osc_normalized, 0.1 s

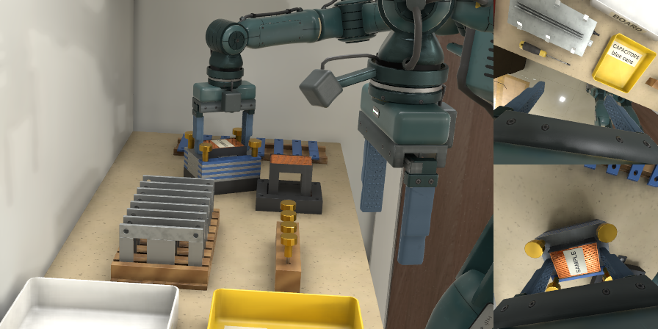R 462 -377 81, 0 0 -100, -96 -27 0, 85. L 403 440 264, 0 0 -100, 0 -100 0, 110. Base. Camera 646 1118 553, -15 -94 -32, -99 14 5

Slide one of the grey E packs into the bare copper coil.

[0.000, 0.000, 0.000, 0.000, 0.000, 0.000, -0.08, 0.000, 0.000, 0.000, 0.000, 0.000, 0.000, -1.00, 0.000, 0.000, 0.000]
